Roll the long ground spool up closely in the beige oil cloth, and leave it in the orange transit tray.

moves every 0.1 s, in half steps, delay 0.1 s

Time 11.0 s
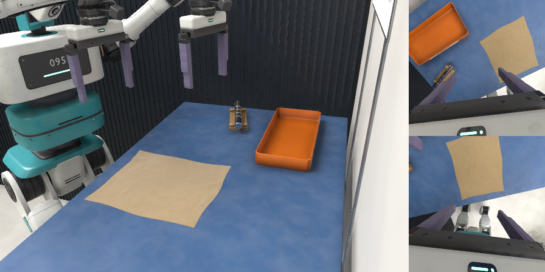C527 R432575460500600500432500427128e370520419 L496575477500600500432500426128e473520548

hold
B505500505
B518500516
B534501530
L506504498 B546502540
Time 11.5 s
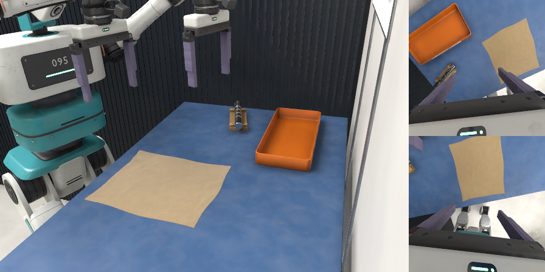C527 R437575459501600500434501424128e374520417 L501574479500600499435500424128e475520548

B549502543
R500500502 B545501540
L498498502 B534501531
B518501516
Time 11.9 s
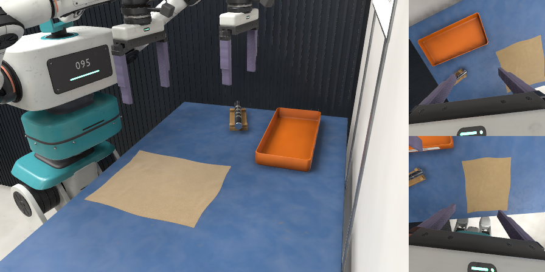C527 R461575456500600500444500417128e403520407 L522575483500600500445500417128e487520549

L496498501
R494498501 L494496499
hold
hold
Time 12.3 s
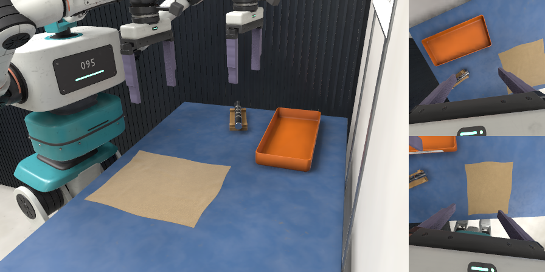C527 R463575456500600500446500416128e409520405 L523575484500600500446500416128e489520550

hold
hold
hold
E490503
E466511
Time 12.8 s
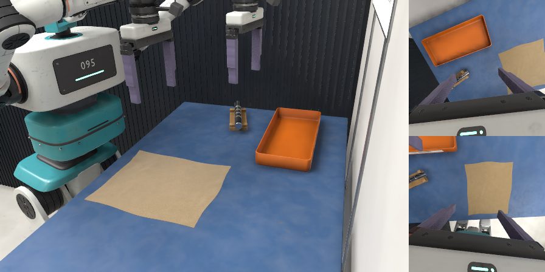C527 R463575456500600500446500416128e409520405 L524575484500600500446500416128e489520550

E438521
E421527
E425525
E450517
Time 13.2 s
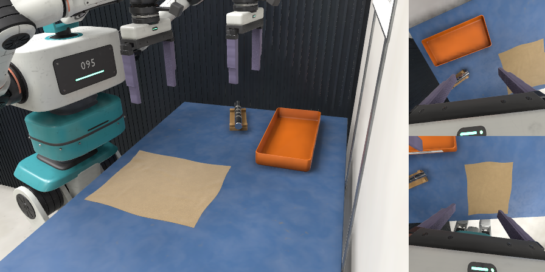C527 R463575456500600500446500416128e409520405 L524575484500600500446500416128e489520550

hold
hold
hold
hold
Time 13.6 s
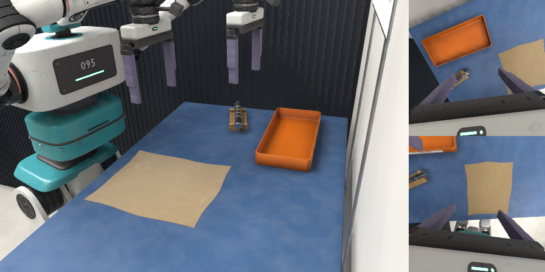C527 R463575456500600500446500416128e409520405 L524575484500600500446500416128e489520550

hold
hold
R490508487500516500460 L500510516500516500460
R478516471500530500460 L499520533500532500460
R470524457500534500460 L498530550500538500460
